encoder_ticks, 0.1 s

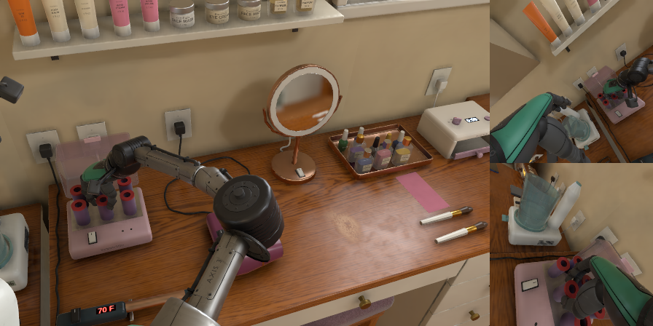R joints -54 132 59 87 117 -39 -18, 638 -188 859, 2 1 -100, 71 70 2, 25, tips 16 25 124, 24 64 125, 5 67 125, -10 43 56, -22 42 51. L joints 140 15 -81 86 88 -98 72, 495 -47 1150, 0 0 -100, -100 0 0, 96, tips 15 12 123, 21 -106 124, 4 -106 125, -13 -107 122, -28 -104 102. Torso joints 150. Camera -132 -250 1627, 70 -27 -67, -33 -94 4
1434,3546,2717,3034,3377,1599,1838,25,16,25,124,24,64,125,5,67,125,-10,43,56,-22,42,51,3645,2215,1121,3032,3053,931,2863,96,15,12,123,21,-106,124,4,-106,125,-13,-107,122,-28,-104,102,150

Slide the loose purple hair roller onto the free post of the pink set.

1433,3546,2717,3032,3377,1599,1837,11,16,29,124,23,62,125,5,65,125,-10,42,56,-21,42,51,3645,2215,1121,3031,3053,931,2862,96,15,12,123,21,-106,124,4,-106,125,-13,-107,122,-28,-104,102,150
